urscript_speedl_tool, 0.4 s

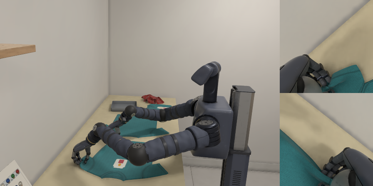R -151 711 1587, -1 100 0, -98 -1 18, 13, tips 15 30 124, 21 57 125, 4 59 125, -12 60 122, -28 61 109. L -288 710 1304, -1 100 0, 98 1 -17, 14, tips 15 -30 124, 21 -59 126, 4 -59 125, -12 -60 122, -28 -61 109. Base. Camera 726, 1 24 97, 100 -3 0

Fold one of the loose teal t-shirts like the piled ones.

speedl(in_tool([-0.001, -0.013, 0.000, 0.00, 0.00, 0.00]), a=5) # right
rq_move(252) # right
set_thumb([0.001, 0.010, 0.001]) # right
set_index([0.000, -0.013, 0.001]) # right
set_middle([0.000, -0.016, 0.000]) # right
set_ring([0.000, -0.019, 0.000]) # right
set_little([-0.001, -0.016, 0.000]) # right
speedl(in_tool([0.001, 0.013, 0.000, 0.00, 0.00, 0.00]), a=5) # left
rq_move(255) # left
set_thumb([0.001, -0.014, 0.000]) # left
set_index([0.000, 0.018, -0.001]) # left
set_middle([0.000, 0.015, 0.000]) # left
set_ring([0.000, 0.016, 0.000]) # left
set_little([0.001, 0.016, 0.000]) # left
set_base([0.000, 0.000, 0.000])
